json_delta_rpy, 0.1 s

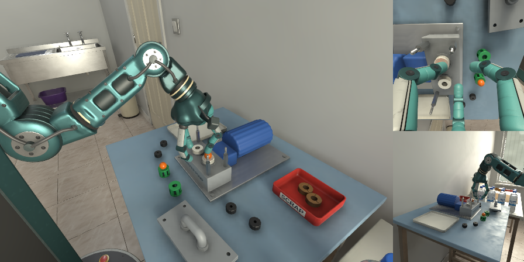R 424 281 119, 0 0 -100, -94 -34 -1, 44, tips 0 -30 152, 26 15 152, -26 15 152. Base. Camera 590 -107 435, -32 79 -52, 94 34 -6

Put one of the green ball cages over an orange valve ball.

{"arm": {"position": {"x": -11.9, "y": -13.9, "z": -9.6}}}
